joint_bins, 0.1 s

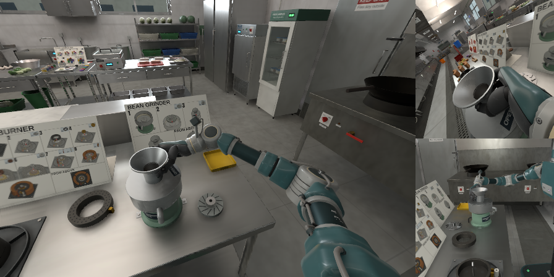R joints 54 51 -51 89 129 -55 11, 546 -70 209, -42 82 -38, 89 46 0, 49, tips 16 15 124, 21 78 125, 4 79 125, -12 78 122, -23 81 108. Torso joints 653. Base. Camera 128 -47 592, 72 -39 -57, -47 -88 0

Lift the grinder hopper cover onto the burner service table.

139 110 126 98 131 92 111 90 128 128 128 128 128 128 128 128 128 129 127 127 128 128 128 128 128 128 128
